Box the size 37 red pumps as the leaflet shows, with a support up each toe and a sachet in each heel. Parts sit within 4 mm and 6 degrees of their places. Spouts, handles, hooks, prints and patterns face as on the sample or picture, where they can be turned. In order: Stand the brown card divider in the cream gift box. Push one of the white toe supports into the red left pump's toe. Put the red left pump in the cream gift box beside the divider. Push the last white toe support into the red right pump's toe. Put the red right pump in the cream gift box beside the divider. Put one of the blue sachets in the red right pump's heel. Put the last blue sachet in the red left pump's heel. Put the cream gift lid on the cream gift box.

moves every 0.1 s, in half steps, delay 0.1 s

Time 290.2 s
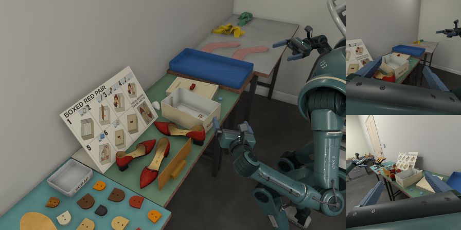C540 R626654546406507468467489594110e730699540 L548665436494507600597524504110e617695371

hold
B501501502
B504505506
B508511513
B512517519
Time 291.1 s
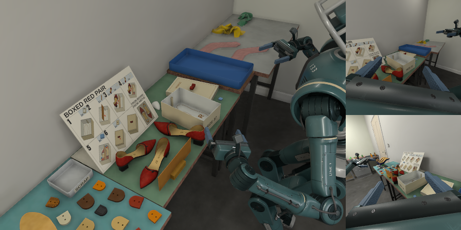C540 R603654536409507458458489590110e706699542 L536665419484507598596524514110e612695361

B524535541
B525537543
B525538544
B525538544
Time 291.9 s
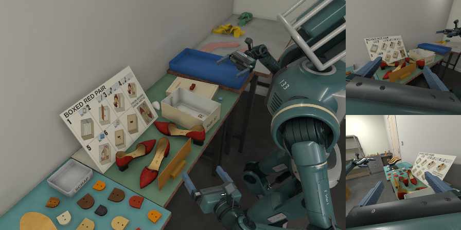C540 R553654506422507438438489577110e656699537 L516665376461507592590524536110e604695339

B517525529
B514520524
B511515518
B507510512
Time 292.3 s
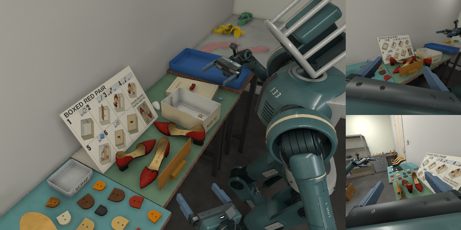C540 R538654493427507432431489572110e636699531 L511665360454507588587524544110e602695330

hold
hold
hold
hold
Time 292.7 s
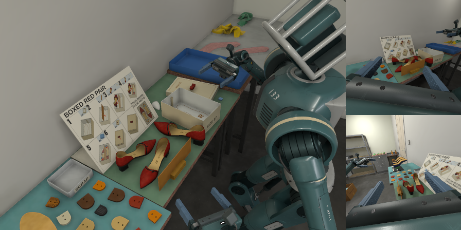C540 R536654490428507431430489571110e631699530 L511665358452507588586524545110e602695328

hold
hold
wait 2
R497500499
R492502495496498498500
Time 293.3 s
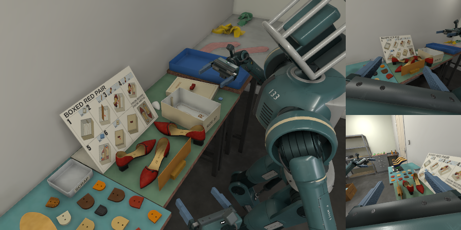C540 R535654490428507431430489571110e631699530 L511665357452507588586524545110e602695328

R487504491493496497500e482508497
R481504488492494495500e471512495
R475504483490494492500e462512496
R469506474489492490500e455510496
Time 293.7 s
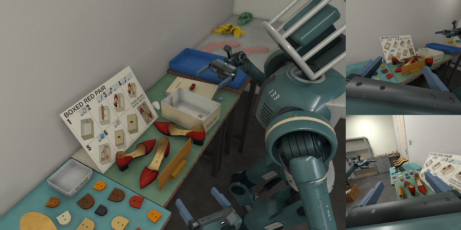C540 R532654488431506428428494569110e625701529 L511665357452507588586524545110e602695328

R465508468488488489500e447512496
R460508459488486489500e439510494
R458510449489484486500e432508493
R458510437492482484500e425504493
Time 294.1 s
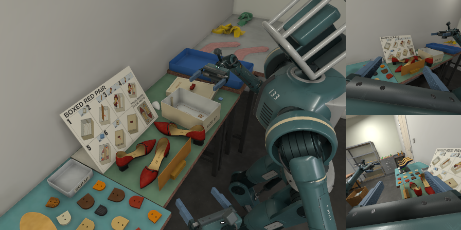C540 R524656481438504422422506562110e612703528 L511665357452507588586524545110e602695328

R457512428495480482500e417498493
R457514418500478481500
R461518409503476479500
R466522401508476479500e408478490
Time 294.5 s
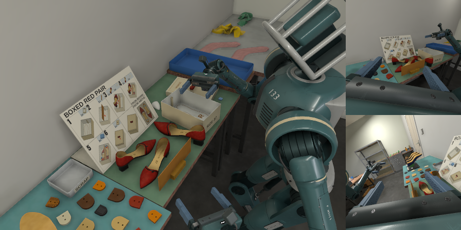C540 R516659467450509414416518551110e599703527 L511665357452507588586524545110e602695328

R472526397515478479500e406470491
R478532398520480480500e408462490
R483538402526482481500e410456489
R487546409531484482500e414448488
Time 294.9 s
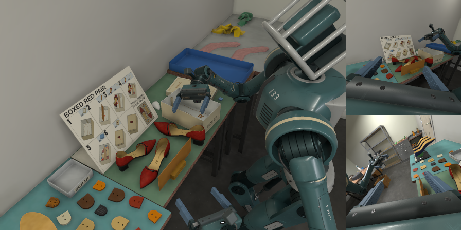C540 R509664445468524408412527538110e579697525 L511665357452507588586524545110e602695328

R489554419536486486500e419442488
R489558434540490489500e425438486
R486562452541496490500e432438486
R484562467542500495500e442436487
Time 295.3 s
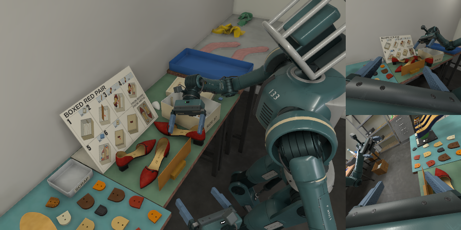C540 R506675428481549415411528536110e561685522 L511665357452507588586524545110e602695328

R481560481541502498500e449436487
R477556493539504499500e454436487
R474552504538506500500e461444487
R474544514535506504500e469448489
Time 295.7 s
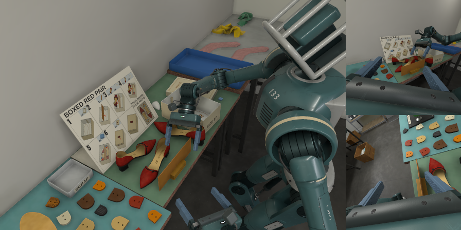C540 R502688423482573434412519544110e550672520 L511665357452507588586524545110e602695328

R476534518529506505500e477452493
R477526519525506506500e481460493
R479520518519506504500e486470492
R484514515514506503500e490480492
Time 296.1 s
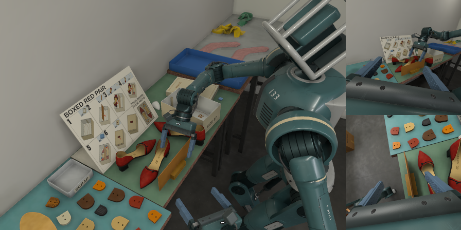C540 R497696427478586453414506551110e544662517 L511665357452507588586524545110e602695328

R489508509508504502500e494488494
Re496492498
hold
hold
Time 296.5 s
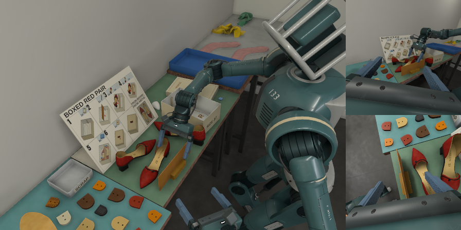C540 R494699429475588460416501554110e543658517 L511665357452507588586524545110e602695328

R504508500500498500460
R507518500502498499460
R507524500502500499460
R506522498500500500460
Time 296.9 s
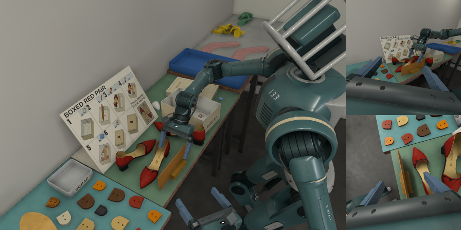C540 R495700429476589461415501553100e543659517 L511665357452507588586524545110e602695328

R504522500501500502460
R503524501501500502460
R502524499500500500460
R500522500500500500460
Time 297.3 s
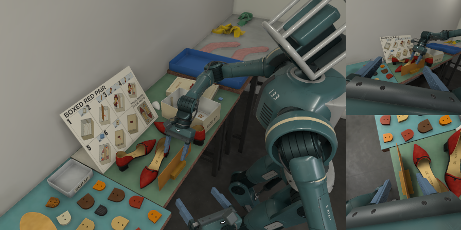C540 R496705429475589461415500553064e544661517 L511665357452507588586524545110e602695328

R500522500500500500463
R500524500
R500524500
R500522500
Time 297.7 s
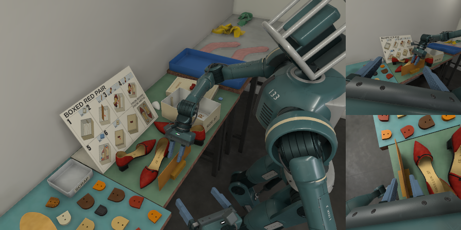C540 R496710429475589461416500554028e544664517 L511665357452507588586524545110e602695328

R500514500
R500508500
hold
hold
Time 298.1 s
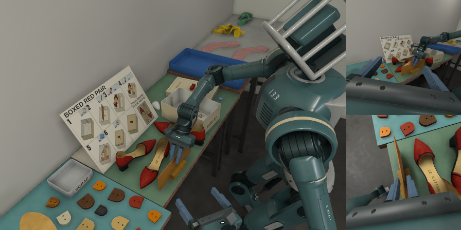C540 R496714429475589461416500553018e545665516 L511665357452507588586524545110e602695328

R500500500500500500482
hold
hold
hold
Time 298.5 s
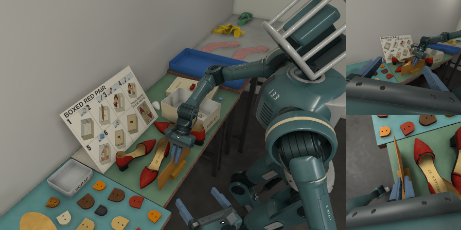C540 R496714429475589461416500553004e545665516 L511665357452507588586524545110e602695328

hold
hold
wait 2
R500474500500500500506
R500448500500502500500
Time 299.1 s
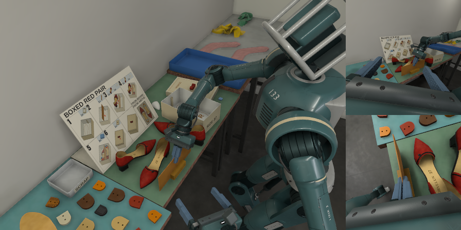C540 R496714429476589461416500553001e545665516 L511665357452507588586524545110e602695328

R498430501500510500500
R499426503502520499500
R499424506502528499500
R500428512502534499500
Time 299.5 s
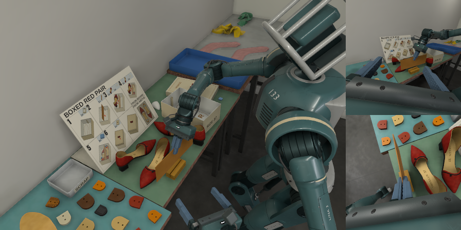C540 R496699429472589464421500562001e543659517 L511665357452507588586524545110e602695328

R504442528502536499500
R507458545501536497500
R509472558499536498500
R511482566501538497500
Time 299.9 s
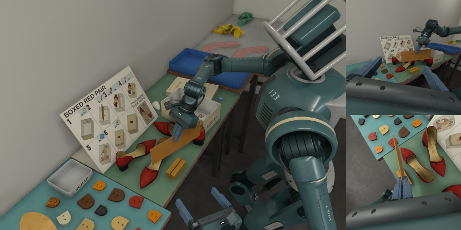C540 R497687436464590473440500580001e542653519 L511665357452507588586524545110e602695328

R514490574501538497500
R514494579501536497500
R515498583501536497500
R516500585501536497500
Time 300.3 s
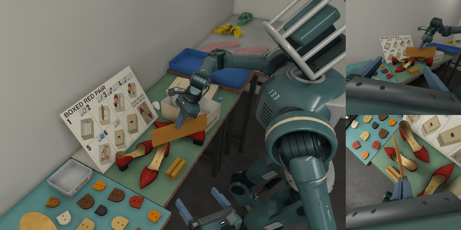C540 R500685452460590484465501594001e547652529 L511665357452507588586524545110e602695328

R519502585501536497500
R519502585502536499500
R519500585502536499500
R519500585501536497500
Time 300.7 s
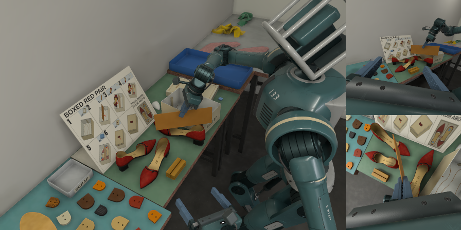C540 R504685471458591495491501600001e555652539 L511665357452507588586524545110e602695328

R519500585501536497500
R519500585501538497500
R519500585501538497500
R519500585501536497500
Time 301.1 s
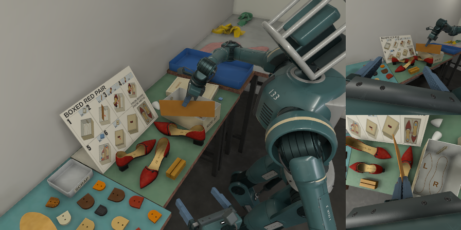C540 R508685489460591507519501598001e565651548 L511665357452507588586524545110e602695328

R519500585501536497500
R519500585501536497500
R520500584501536497500e550486530
R520500580502534499500
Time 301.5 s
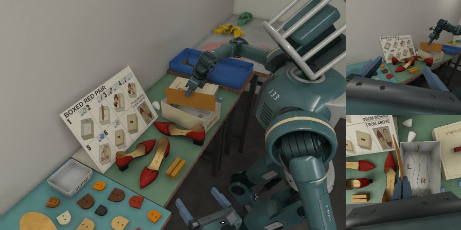C540 R513685507465592517544500590001e576650555 L511665357452507588586524545110e602695328

R516500566502528499500
R511500547500522500500
R507500526499512498500
hold
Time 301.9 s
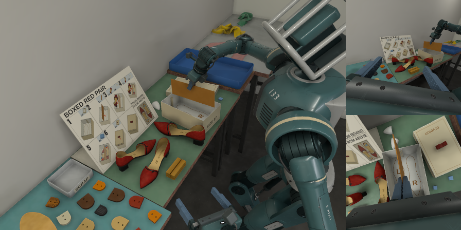C540 R516685520470592524561500579001e585648560 L511665357452507588586524545110e602695328

R498500501
hold
R497502499
R494514502
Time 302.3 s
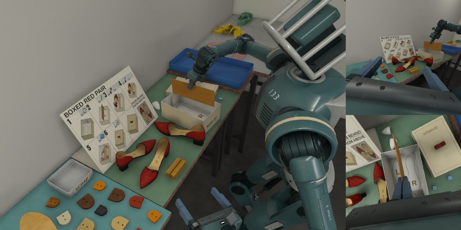C540 R516685520470592524561499579001e585648560 L511665357452507588586524545110e602695328

R486526504
R487530506501500502500
R490526504503500505500
R498522501504500507500
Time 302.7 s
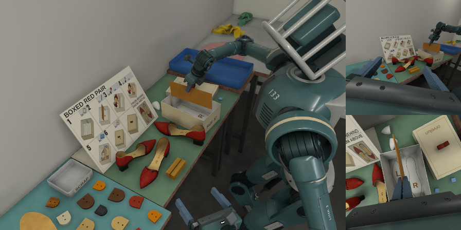C540 R514690521469592524561499579001e584650559 L511665357452507588586524545110e602695328

R502518499505500508500
R503522498507500507500
R505528497506500506500
R503544498
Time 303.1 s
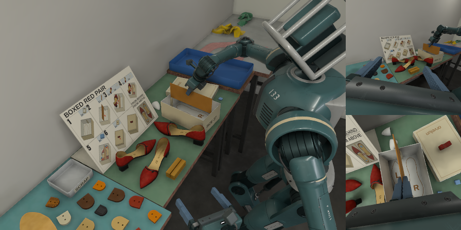C540 R514696521464589529561499579001e586653559 L511665357452507588586524545110e602695328

R502558499
R500564500
R500564500
R500552500
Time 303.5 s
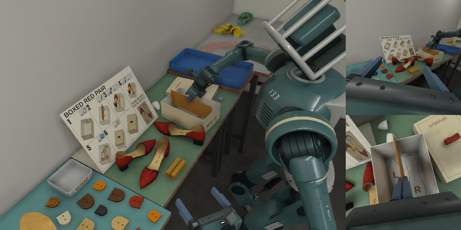C540 R514709521464589529561499579001e587658558 L511665357452507588586524545110e602695328

R500536500
R500520500
R500508500500500500512
hold
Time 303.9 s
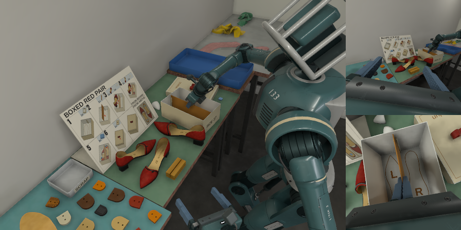C540 R514714521464589529561499579001e587660558 L511665357452507588586524545110e602695328

hold
hold
hold
hold
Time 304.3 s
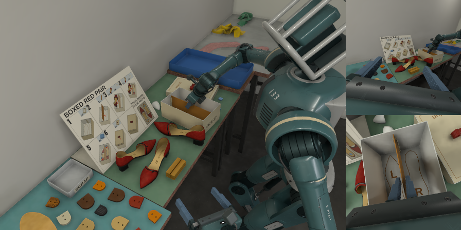C540 R514714521464589529561499579013e587660558 L511665357452507588586524545110e602695328

R500472500e499482506
R500444500
R500424500
R500420500
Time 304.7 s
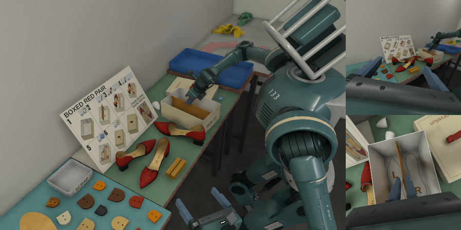C540 R514704521464589529561499579013e587655559 L511665357452507588586524545110e602695328

R500430500
R500450500
R500472500
hold
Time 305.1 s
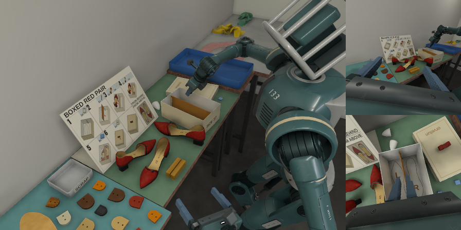C540 R514693521464589529561499579013e586652559 L511665357452507588586524545110e602695328

hold
hold
B504500500
B516501500
B532502500
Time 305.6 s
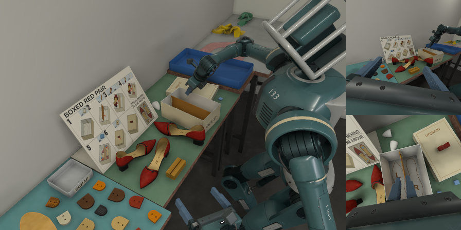C540 R514692521464589529561499579013e585652559 L510665358452507588586524545110e601695328

R494504502 B545503500
B551503500
B548503500
B537502500
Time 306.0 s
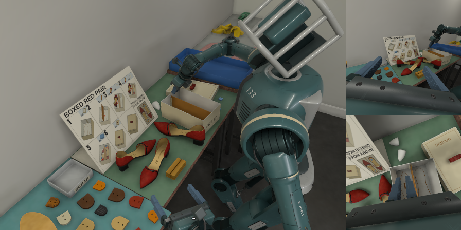C540 R494693525464589529561499579013e568652562 L491665361452507588586524545110e585695331

B521501500
hold
hold
hold
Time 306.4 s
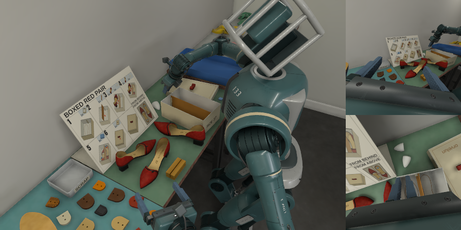C540 R486693526464589529561499579013e558652565 L483665363453507588586524545110e574695333

hold
hold
hold
R486524519490510492538
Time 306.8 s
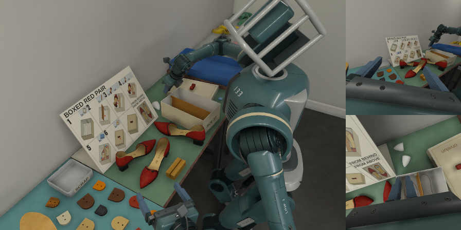C540 R487693526464589529561499579013e558652564 L484665363452507588586524545110e575695333

R471548537479520485500
R460566549473528479500
R455572552469532477500
R452574554469532477500
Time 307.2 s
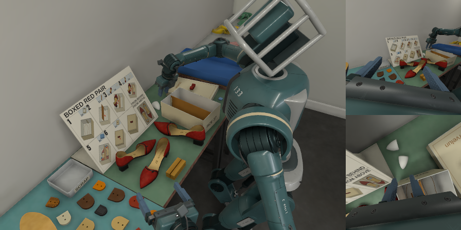C540 R481703534479596519573503568038e557654563 L484665363452507588586524545110e574695333

R454570555469530477500
R462558545474526481500
R473544532481520486500
R485522517491510494500
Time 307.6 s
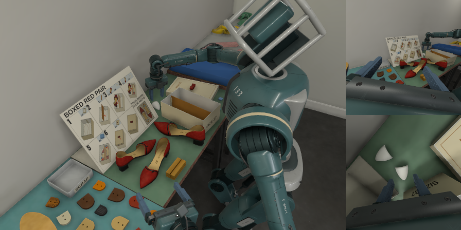C540 R472717545496600500586503551051e549659558 L484665363452507588586524545110e574695333

R494506506
hold
hold
R499522498
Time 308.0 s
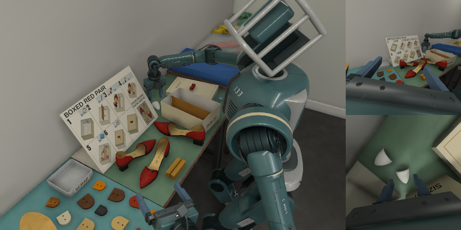C540 R471719546498600498588503548051e546660556 L484665363452507588586524545110e574695333

R498544497
R498552497
R499544498
R500528500
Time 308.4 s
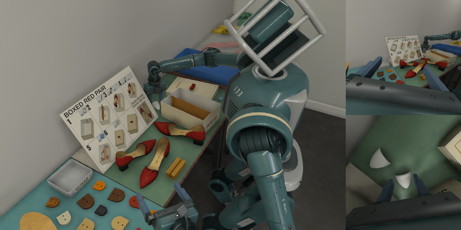C540 R470728545498600498588503548051e545664554 L484665363452507588586524545110e574695333

R500512500
R500504500
hold
R500500500498500501485
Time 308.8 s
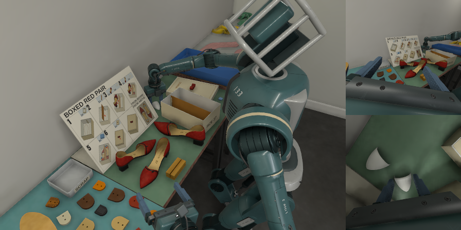C540 R470730545498600498587503548051e545664554 L484665363452507588586524545110e574695333

hold
hold
hold
R501504502502500499497
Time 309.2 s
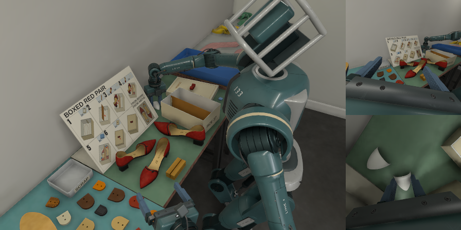C540 R470729545497600497587504548037e546664554 L484665363452507588586524545110e574695333

hold
hold
R500506500500500500490
hold
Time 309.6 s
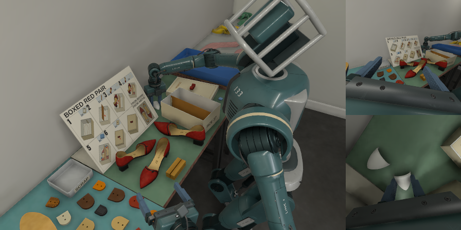C540 R470729545497600498587503548035e545664554 L484665363452507588586524545110e574695333

hold
R499510503
hold
hold
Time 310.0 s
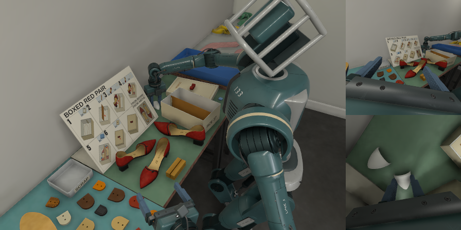C540 R470728545497600498587504548033e546664554 L484665362452507588586524545110e574695333

R500504500499500498505
hold
R498504501500500500500
hold
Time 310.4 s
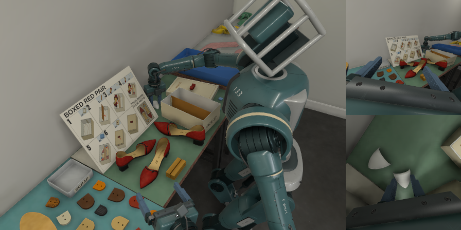C540 R470729545497600498588503548036e545664554 L483665363452507588586524545110e574695333

hold
R500500500500500500497
hold
hold
R500500500500500500497
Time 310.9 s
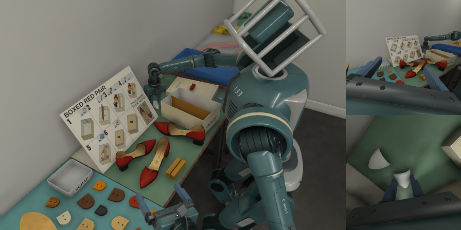C540 R470729545497600498587504548034e545664554 L484665363452507588586524545110e574695333

R500500500500500500490
hold
R503510501499500498509
hold
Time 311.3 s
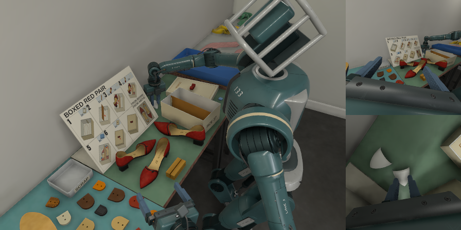C540 R469728545496600498587504548024e545663555 L484665363452507588586524545110e574695333

hold
hold
hold
hold
